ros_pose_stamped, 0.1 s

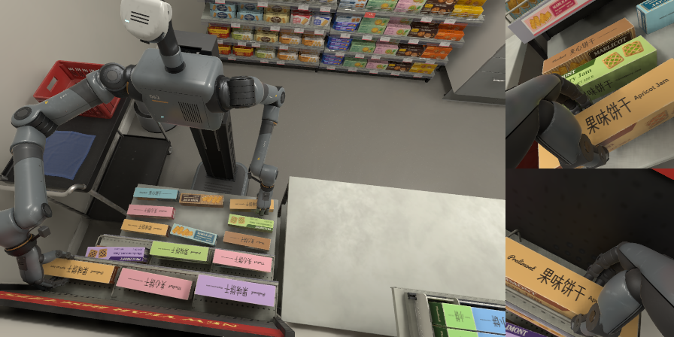R 705 -211 429, -12 25 -96, 99 8 -10, 47, tips 17 13 124, 26 76 125, 6 76 125, -15 76 121. L 268 336 42, -4 -16 -99, -98 -16 7, 49, tips 17 -13 124, 26 -79 125, 6 -79 125, -15 -78 121. Base. Camera 662 366 1254, -44 -7 -89, -18 98 1
right_pose: {position: {x: 0.7055, y: -0.2109, z: 0.4293}, orientation: {x: -0.678, y: -0.721, z: -0.052, w: 0.132}}
right_gripper: {position: 0.0468}
right_thumb: {thumb_x: 0.0167, thumb_y: 0.0129, thumb_z: 0.1236}
right_index: {index_x: 0.0262, index_y: 0.0760, index_z: 0.1248}
right_middle: {middle_x: 0.0056, middle_y: 0.0764, middle_z: 0.1247}
right_ring: {ring_x: -0.0152, ring_y: 0.0763, ring_z: 0.1207}
left_pose: {position: {x: 0.2679, y: 0.3361, z: 0.0418}, orientation: {x: 0.761, y: -0.643, z: 0.035, w: 0.077}}
left_gripper: {position: 0.0491}
left_thumb: {thumb_x: 0.0170, thumb_y: -0.0132, thumb_z: 0.1238}
left_index: {index_x: 0.0265, index_y: -0.0791, index_z: 0.1252}
left_middle: {middle_x: 0.0056, middle_y: -0.0785, middle_z: 0.1252}
left_ring: {ring_x: -0.0154, ring_y: -0.0784, ring_z: 0.1214}
base: {forward: 0.0000, left: 0.0000, turn_left: 0.000}

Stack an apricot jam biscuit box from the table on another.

right_pose: {position: {x: 0.7025, y: -0.2118, z: 0.4301}, orientation: {x: -0.678, y: -0.721, z: -0.050, w: 0.131}}
right_gripper: {position: 0.0482}
right_thumb: {thumb_x: 0.0167, thumb_y: 0.0126, thumb_z: 0.1235}
right_index: {index_x: 0.0262, index_y: 0.0769, index_z: 0.1248}
right_middle: {middle_x: 0.0056, middle_y: 0.0773, middle_z: 0.1247}
right_ring: {ring_x: -0.0152, ring_y: 0.0771, ring_z: 0.1206}
left_pose: {position: {x: 0.2668, y: 0.3361, z: 0.0418}, orientation: {x: 0.761, y: -0.643, z: 0.035, w: 0.077}}
left_gripper: {position: 0.0333}
left_thumb: {thumb_x: 0.0170, thumb_y: -0.0152, thumb_z: 0.1228}
left_index: {index_x: 0.0265, index_y: -0.0791, index_z: 0.1242}
left_middle: {middle_x: 0.0056, middle_y: -0.0785, middle_z: 0.1242}
left_ring: {ring_x: -0.0154, ring_y: -0.0773, ring_z: 0.1214}
base: {forward: 0.0001, left: 0.0000, turn_left: 0.000}
